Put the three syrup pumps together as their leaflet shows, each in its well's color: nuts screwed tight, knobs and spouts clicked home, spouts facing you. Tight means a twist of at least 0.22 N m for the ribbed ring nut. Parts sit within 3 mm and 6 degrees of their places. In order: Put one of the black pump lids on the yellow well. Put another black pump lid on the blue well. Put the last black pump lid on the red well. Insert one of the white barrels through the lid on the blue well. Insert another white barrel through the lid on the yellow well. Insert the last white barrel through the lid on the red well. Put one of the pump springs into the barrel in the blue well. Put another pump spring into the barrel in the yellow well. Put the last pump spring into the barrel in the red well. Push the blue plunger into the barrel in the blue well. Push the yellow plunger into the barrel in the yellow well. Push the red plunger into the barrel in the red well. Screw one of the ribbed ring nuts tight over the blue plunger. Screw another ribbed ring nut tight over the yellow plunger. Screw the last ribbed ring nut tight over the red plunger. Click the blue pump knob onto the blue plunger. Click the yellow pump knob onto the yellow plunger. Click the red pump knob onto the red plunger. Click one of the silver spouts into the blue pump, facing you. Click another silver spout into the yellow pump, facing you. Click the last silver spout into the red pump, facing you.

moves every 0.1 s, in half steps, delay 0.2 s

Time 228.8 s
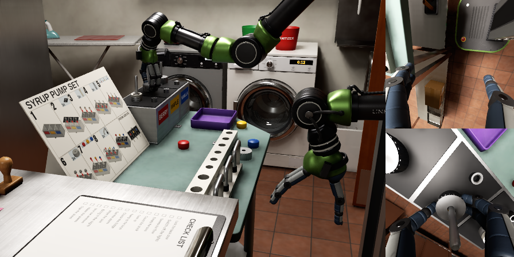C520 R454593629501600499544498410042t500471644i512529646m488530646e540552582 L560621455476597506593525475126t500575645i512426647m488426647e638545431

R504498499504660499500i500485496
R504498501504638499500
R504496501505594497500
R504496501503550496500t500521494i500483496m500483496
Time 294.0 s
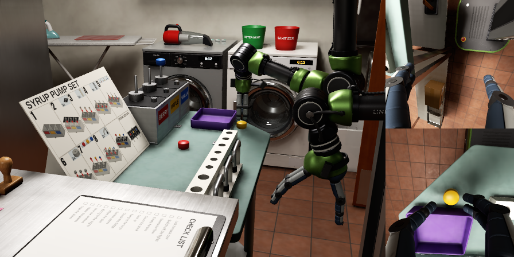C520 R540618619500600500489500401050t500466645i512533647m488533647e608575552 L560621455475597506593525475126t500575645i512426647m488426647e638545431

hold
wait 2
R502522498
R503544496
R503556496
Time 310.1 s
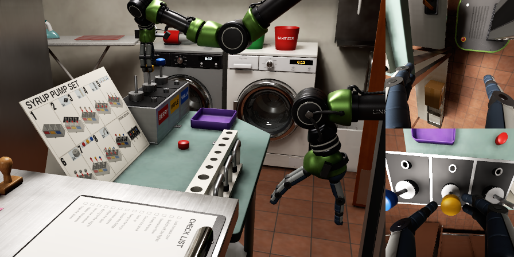C520 R454575630500600500489500401046t500468646i512530647m488531646e530542584 L560621455476597506593525475126t500575645i512426647m488426647e638545431

R524446460500494500500
R541466430500490500500
R556494403500486500500
R566522384500484500500
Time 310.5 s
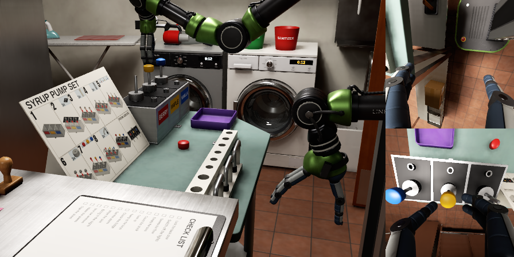C520 R456566627500600500490500400046t500468646i512530647m488531646e529542583 L560621455476597506593525475126t500575645i512426647m488426647e638545431

R569548380500482500500t500498500i500503500m500502500
R568570382500480500500
R565586388500480498500i500502500m500501500
R560598395498480498500
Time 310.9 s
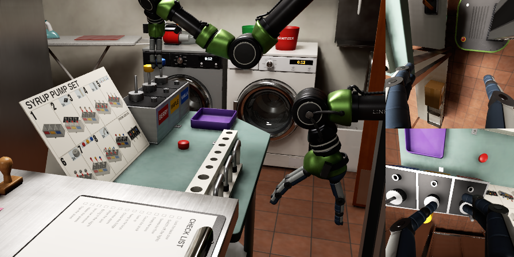C520 R465569610499600500499500400048t500467646i512532647m488532646e538552575 L560621455476597506594525475126t500575645i512426647m488426647e638545431

R557604399498480498500
R554610402498482500500
R552612406500482500500
R551614408500484500500
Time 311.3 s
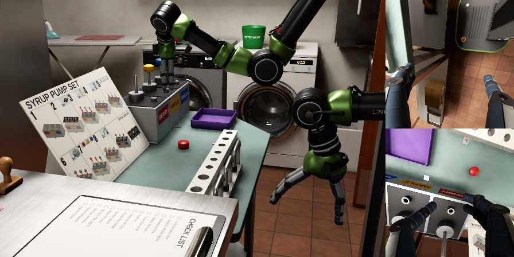C520 R474584593500600500510500401049t500466646i512533647m488533646e552563566 L560621455476597506593525475126t500575645i512426647m488426647e638545431

R549616409500484500500
R548618413500486500500
R542612426498488502500
R532596447498492502500
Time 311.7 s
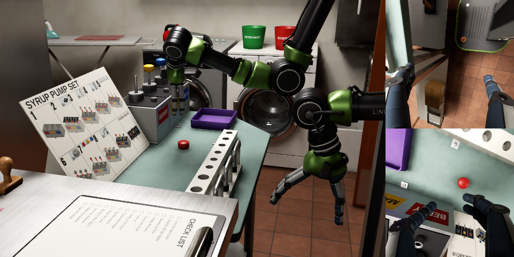C520 R482602579500600501519501402049t500466646i512533647m488533646e566570560 L560621455476597506593525475126t500575645i512426647m488426647e638545431

R520570469498494502500
R511542484
R503518492500498500500
R502506498
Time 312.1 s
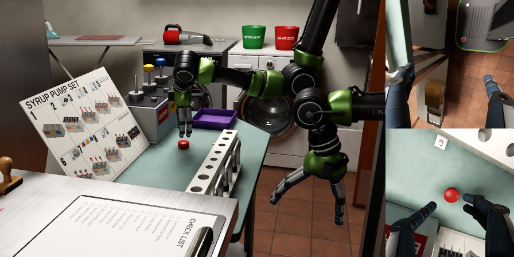C520 R487617571500600500523500403049t500466646i512533647m488533646e576573558 L560621455475597506593525475126t500575645i512426647m488426647e638545431

hold
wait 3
R502522502
R502542502
R502556502
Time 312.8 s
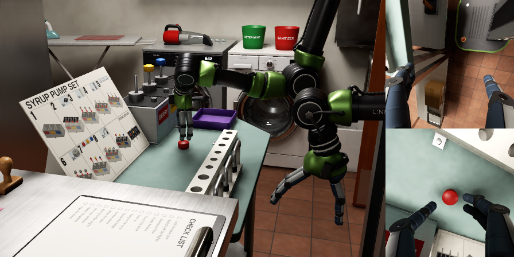C520 R487618570500600500524500403049t500466646i512533647m488533646e576573558 L560621455475597506593525475126t500575645i512426647m488426647e638545431

R502554502t500504500i500496500m500496500
R500538502t500505500i500495500m500495500
R500522500t500505500i500495500
Rt500505500i500495500m500495500
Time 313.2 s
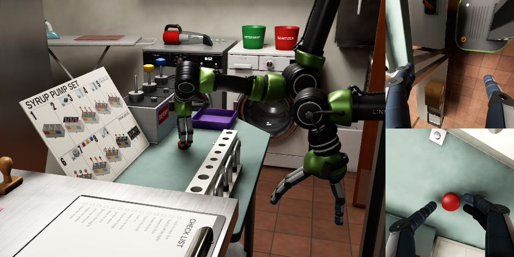C520 R487625570500600500524500403048t500467646i512532647m488532646e577573558 L560621455475597506593525475126t500575645i512426647m488426647e638545431

Rt500505500i500495500m500495500
Rt500501500i500499500m500499500
Rt500519493i500485496m500486496
Rt500526490i500480494m500481494
